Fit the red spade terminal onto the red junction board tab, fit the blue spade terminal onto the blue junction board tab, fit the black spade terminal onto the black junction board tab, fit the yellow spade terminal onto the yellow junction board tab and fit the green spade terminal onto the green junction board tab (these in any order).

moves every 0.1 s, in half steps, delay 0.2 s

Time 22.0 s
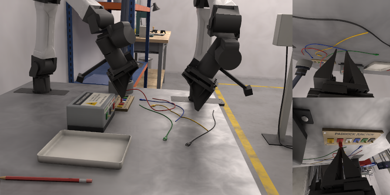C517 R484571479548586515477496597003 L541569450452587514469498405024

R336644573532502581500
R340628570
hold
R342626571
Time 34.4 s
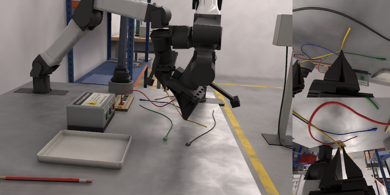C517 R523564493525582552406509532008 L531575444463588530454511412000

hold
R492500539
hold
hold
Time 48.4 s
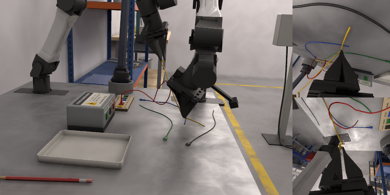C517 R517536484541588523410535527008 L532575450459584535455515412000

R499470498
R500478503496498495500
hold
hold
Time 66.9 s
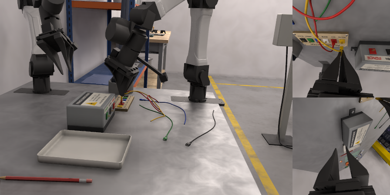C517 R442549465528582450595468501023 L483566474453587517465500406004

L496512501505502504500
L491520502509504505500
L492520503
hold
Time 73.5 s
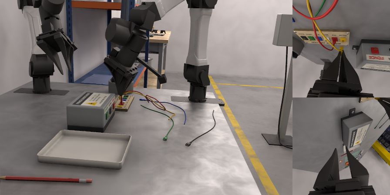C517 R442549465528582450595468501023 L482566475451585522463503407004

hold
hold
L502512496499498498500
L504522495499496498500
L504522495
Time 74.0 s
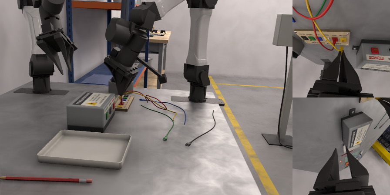C517 R442549465528582450595468501023 L482566475451585522463502407004

L503518498
L502514499
hold
L502510499
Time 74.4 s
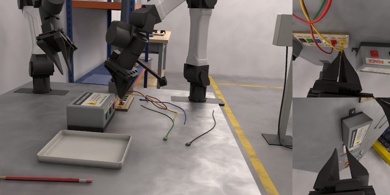C517 R442549465528582450595468501023 L482569474451585520464502407004

L504510499
L511514501504498495500
L516518505503498490500
L519518505
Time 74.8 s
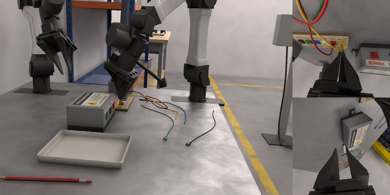C517 R442549465528582450595468501023 L482569475451584521464502407004

L518518504503498490500
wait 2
L534534512507498482500
L552554518509498473500
L578574529512498460500
L606596540517496447500
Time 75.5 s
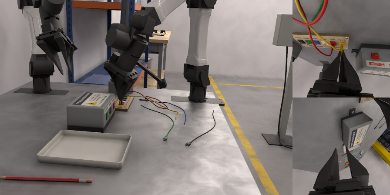C517 R442549465528582450595468501023 L482570475451585521464502407004

L635616550522496433500
L657628561525496421500
L660628561525496421500
L658614558
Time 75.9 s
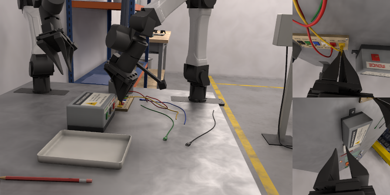C517 R442549465528582450595468501023 L483573475454586522464505407004

hold
L652608557521496426500
L625592545518496438500
L594572531512496453500
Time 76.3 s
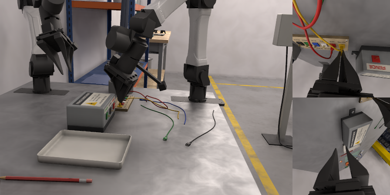C517 R442549465528582450595468501023 L482571474450584521464502407004

L567554522509496465500
L544536512506498478500
L528522506505498486500
L506500501500500497500
L485478494496500508500
L469458486493500518500
L465454484493500520500
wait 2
R502498496495492504496 L481476492496500511500
R504498495492484509500 L495494496500500503515
R507496492488476514500 L497498500498500501500
R512494493486470518500 L494498495497500502500
R517492489485466519500 L494498492
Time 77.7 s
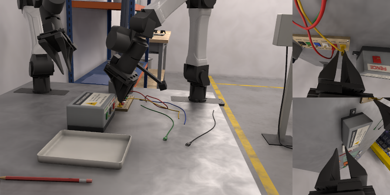C517 R442549465529581449596472509019 L482571475451584522464503407019

R523490487483464521500 L498498494498498501505
R531488484483462521500 L507494492499490498500
R537486482483462521500 L517488487499480496500
R544484479482462519500 L527482479498468494500
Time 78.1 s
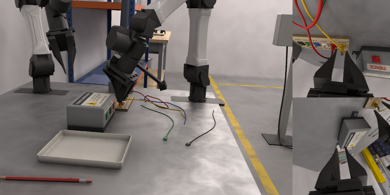C517 R446548463530580448594485531019 L482571475451585521466503406024

R549484478482462519500 L535478473500460493500
R556482477482460519500 L536476462500456493500
R561480474482462519500 L535476453501454494500
R564478471482462519500 L535478448501454494500
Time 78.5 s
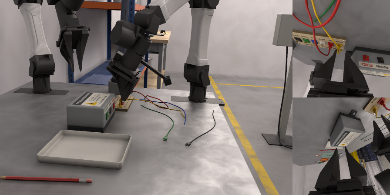C517 R453546460533578447585499552019 L487568470451586510486503401024

R565478470482462519500 L535480443499452496500
R568476470482462519500 L537484439499452496500
R568476470480464520500 L538490435501452494500
R568476470479464519500 L538492431501452494500
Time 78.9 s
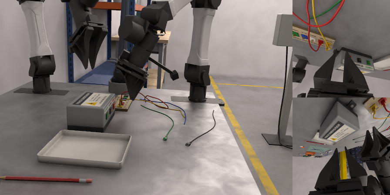C517 R465542455536577447569516570019 L494565460453588495517504401024

R566480472477464520500 L538494428502454496500
R559482475477466520500 L540496427502454496500
R553484477479466521500 L541498426502452496500
R544484482477468523500 L540496424502452496500
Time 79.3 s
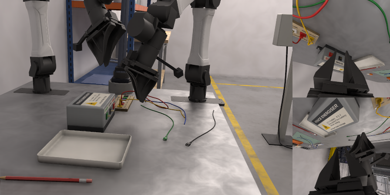C517 R475539451538575445553531579019 L500564449457589485540504408024

R535488483477468523500 L540496421502452496500
R523494490479472521500 L540496421500452497500
R514500495482476519500 L540498421500452497500
R508498497484480515500 L537502424500452500500
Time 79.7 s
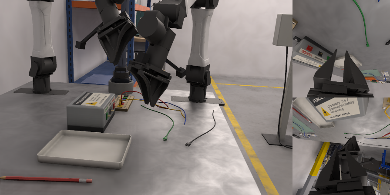C517 R480537449539572443531548582019 L507563435466590474566503425024

R504500499489486511500 L534506426500454500500
R500500500493492508500 L532512433499454498500
L528518441499454498500
L521526459500458497500
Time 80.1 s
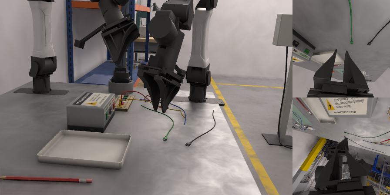C517 R481536448539571441522555581019 L513564424474590466582503443024

L513530475502464499500
L505530486502472499500
L498524491500480500500
L499518496
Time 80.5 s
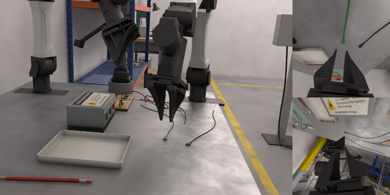C517 R481537448539571441521555581019 L515569419483591462593502463024

hold
hold
hold
L500518500502498499500
L499530498502496499500
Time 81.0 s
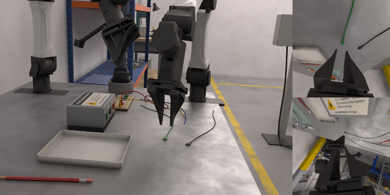C517 R481537448539571441521555581019 L515570418484591461594502467024

L496544498502492499500
L498548497500492500500
L498544497500492500500
L498532497
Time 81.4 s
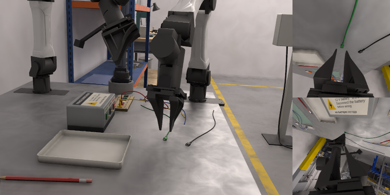C517 R481537448539571441521555581019 L515577418486591461595502470024

L499520498
hold
hold
L498512501502500499477
L500512503
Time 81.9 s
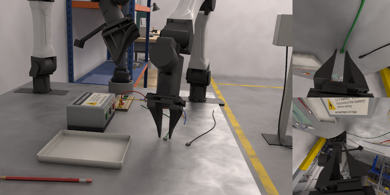C517 R481537448539571441521555581019 L514579417486591460596502471023

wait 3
L503508500
L502484499500500500500
L500458497497500500500
L499444498
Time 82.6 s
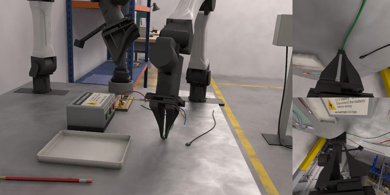C517 R481537448539571441521555581019 L514578418486591461596503471009

L501444494
L499460496
hold
L500490497
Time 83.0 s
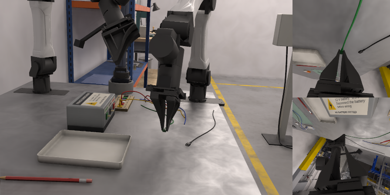C517 R481537448539571441521555581019 L514571418486591460596502471009

hold
L498492497498500501500
L499484498502496506500
R500500500500500500500 L500478500509492511500
L500472503516484521500
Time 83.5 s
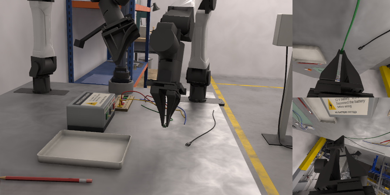C517 R481537448539571441521555581019 L514570417485591460596503472009

L498470504521480527500
R501498502 L496468508524478532500
L493468513527478532500
L491460517527478535500
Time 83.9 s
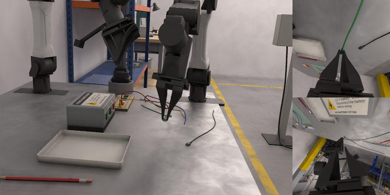C517 R481537448539571441522555581019 L514565418476592468597519482009

L487454520525478536500
L485452524525478536500
L482452529527480535500
L481452535528480534500
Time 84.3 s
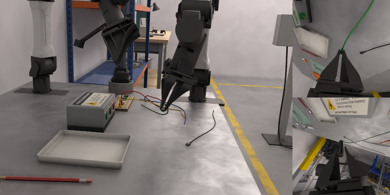C517 R481537448539571441522555581019 L512559422461589478592540499009

L481456537528482534500
L479456539528482534500
L478458537530482535500
L478462537531484534500
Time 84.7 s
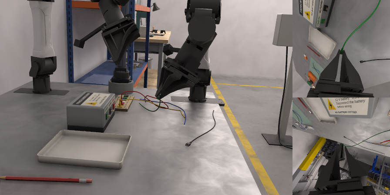C517 R481537448539571441522555581019 L509552428446583488581556517009

L478466534531484534500
L479470531531486534500
R500500500500498500512 L478474527530486532500
R502500499497496502500 L480482520526488528500
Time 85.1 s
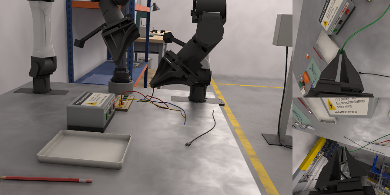C517 R481537448539571441522555581019 L505546434429570497564567537009

R506502501496494505500 L484488515523492523500
R503504498495492506500 L489494511520494520500
R508506497492490509500 L487496510519494518500
R527508482487484513500 L486502511522494519500
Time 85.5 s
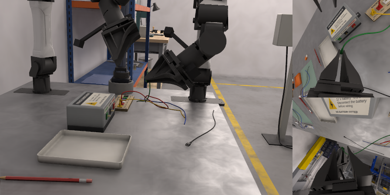C517 R482536448539571441518557580031 L502544436421561501554569548009

R546510467481480517500 L483504511523496520500
R561516458477476520500 L481504512519498515500
R565518460477476520500 L481504512514500512500
R555516470484482515500 L486502508509502505500
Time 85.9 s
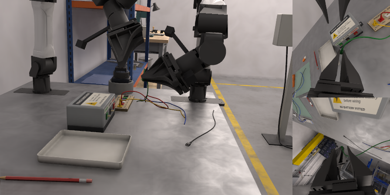C517 R487538444539569439505565576031 L499544438415552506546568557009

R538510481 L491504505505502504500
R521504489
R511502494498498501500
hold
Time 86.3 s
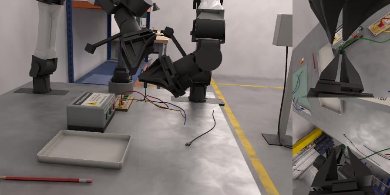C517 R494541440540567437495570571031 L498544439414550508545568558009

hold
R516506498500500497488 L498500501
R526512495504500495500 L497500500500500500500
R528516494
R524512495503500498500
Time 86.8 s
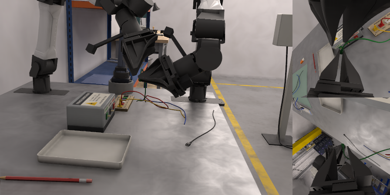C517 R496541440540567437495570571020 L498544439414550508545568558009

R518506497
hold
L498498501
R513500497500498497489
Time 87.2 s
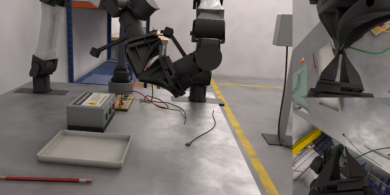C517 R498543439539568438495568573019 L498544439414550508545568558009

hold
R513502500
R511502501
hold
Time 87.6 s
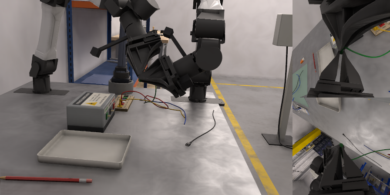C517 R498543439539568438495568573007 L498544439414551508545568558009

R516506498
R519508495
R519506495
R518506497499498496500 L494494505
R520508493 L490484513505504506500
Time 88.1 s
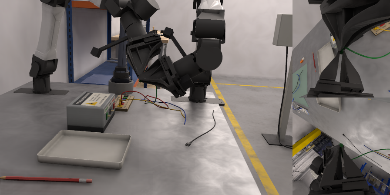C517 R498543439539568438495569573007 L498545438414551507545567558009

R519510488 L486478521507506510500
R521510489 L484476522
R523510490500498493493
hold
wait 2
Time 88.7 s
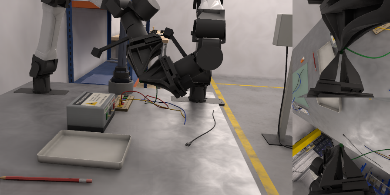C517 R498544438539568438496568573003 L498544438414551507545568558009

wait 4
R511504494500498497500 L491488512504504505515
R502500499500500500500 L497496502501500502500
R500502500 L498498501
L498498501501500502500
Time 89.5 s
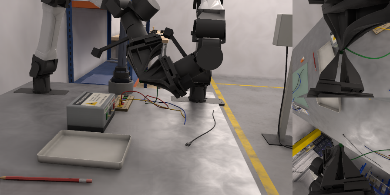C517 R498543438538568438495569573003 L498545438415552507545568558024

hold
L501496502500500500500
L508494497496500498500
L517490492488500494500
L525488486476504488500
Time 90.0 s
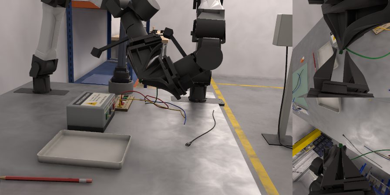C517 R498544438538569438495568573003 L499545438415552506546568558024

R502500499502500499500 L529488482465506484500
R498496504508498497500 L531494481461510479500
R493492513515496496500 L533500480461512479500
R484500538526490498500 L535508476463514478500
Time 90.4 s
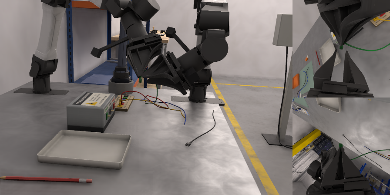C517 R498544438539570440495567574003 L504544435421561499555572543024

R480508566533486500500 L536514472463514475500
R481510587534482499500 L540518467465516474500
R480514596530480500500 L542524463465516474500
R481520603527480499500 L544528459466516473500
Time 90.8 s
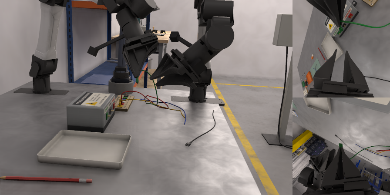C517 R495545447542578455489554583003 L509546431428569493566571525024

R481524603524478499500 L544532459468516474500
R480524601523480500500 L544534456468516472500
R478524600521480501500 L543536454468518472500
R478524600522480503500 L542536456470520470500
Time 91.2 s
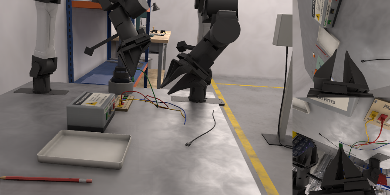C517 R491549466547584474477540589003 L517552424440579484579561502024

R477526601522480503500 L540536457471522472500
R476528599525480503500 L535536460472522471500
R476532599525480503500 L529536465474524472500
R477540595530480507500 L530538470475526471500
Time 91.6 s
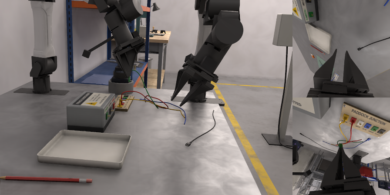C517 R488554483548587492466528590003 L523558418452585477587545482024

R479548587535484509500 L525538476478526471500
R483546563536492508500 L521538481480528470500
R489544539532498506500 L516536485480528470500
R495540524524500505500 L512532486480530470500
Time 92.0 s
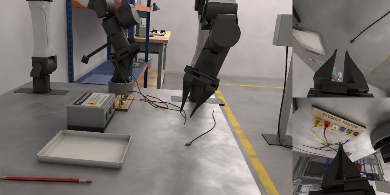C517 R485560494545589510458512590003 L527563414461588473589529466024

R496534511515502503500 L509528488479530473500
L505522491481526475500
L504520495484522479500
L502518496489516483500
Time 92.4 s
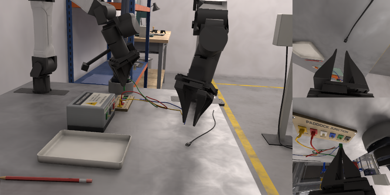C517 R484565497543588519458501591003 L529568411472590467585508447024

L500520497494512489500
L499514498
hold
hold
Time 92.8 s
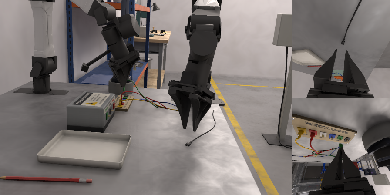C517 R484565497543588519458501591003 L529570411475590466582501442024

hold
R503516500506502501500 L499518498502500499500
R504526502 L498528497502498499500
R504528502 L497542492
L497548492
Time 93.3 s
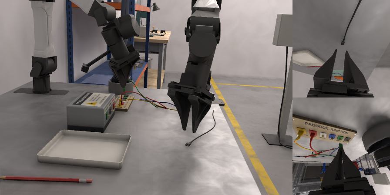C517 R485567497543588520458500591003 L529572411475590466582501442024

R502510499 L498544494
R501508502503500500500 L499534498
R500510503 L498520501
R497512502
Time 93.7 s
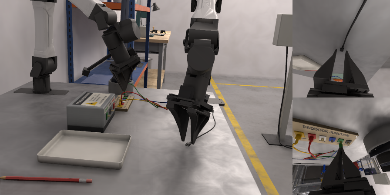C517 R485569497543588520458500591003 L528579409475591466582501443024

R486516501502502506500
R480522503502502509500
R480522503503502510500
hold
hold
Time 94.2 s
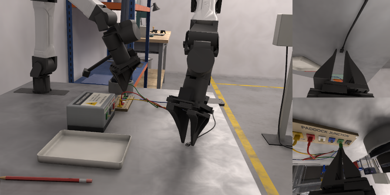C517 R485570498543588521458499591003 L528579409475591466582501443024

R462538506503502520500 L498512501500500500476
R441556512506502531500
R412580517508504544500 L501512502502500499500
R381602526512504559500
R349622533513504573500
